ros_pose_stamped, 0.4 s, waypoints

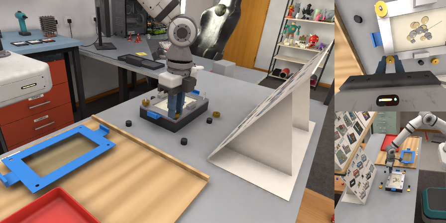R 618 271 61, 0 0 -100, 17 99 0, 22. Base. Camera 881 -238 369, -44 77 -47, 85 52 6
pose: {position: {x: 0.6180, y: 0.2715, z: 0.0609}, orientation: {x: -0.086, y: -0.996, z: 0.001, w: 0.001}}
gripper: {position: 0.0221}
base: {forward: 0.0000, left: 0.0000, turn_left: 0.000}

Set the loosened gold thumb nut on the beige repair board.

pose: {position: {x: 0.6181, y: 0.2713, z: 0.0631}, orientation: {x: 0.122, y: -0.993, z: 0.001, w: 0.001}}
gripper: {position: 0.0131}
base: {forward: 0.0001, left: 0.0000, turn_left: 0.000}
